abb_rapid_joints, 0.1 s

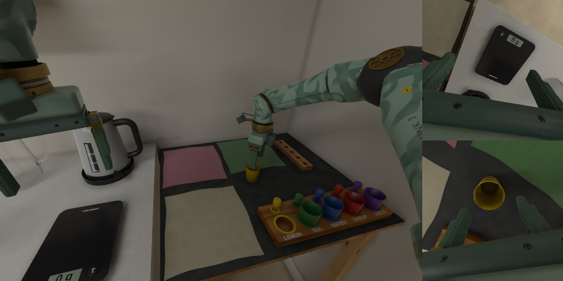R joints -44 139 20 75 -68 72 -44, 549 -437 978, 1 -1 -100, 50 -86 1, 70. L joints 134 19 -98 89 -96 116 -150, 453 58 1183, 0 0 -100, 0 100 0, 110. Torso joints 301. Base. Head -28 30. Camera 161 -43 1361, 76 -41 -50, -47 -88 0
T_ROB_R: MoveAbsJ [-43.8,138.9,20.1,75.4,-68.1,72.2,-44.3], vmax, fine, tool0;
T_ROB_R: g_MoveTo 69.8;
T_ROB_L: MoveAbsJ [134.1,18.8,-98.3,88.5,-95.6,116.1,-150.0], vmax, fine, tool0;
T_ROB_L: g_MoveTo 110.0;
Set_torso [300.6];
Set_base [0.0,0.0,0.0];
Set_head [-28.0,30.0];

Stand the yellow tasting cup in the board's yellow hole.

T_ROB_R: MoveAbsJ [-44.7,139.0,20.3,75.0,-67.9,71.5,-44.2], vmax, fine, tool0;
T_ROB_L: MoveAbsJ [134.0,18.8,-98.3,88.5,-95.6,116.1,-150.0], vmax, fine, tool0;
Set_base [-0.1,0.0,0.0];
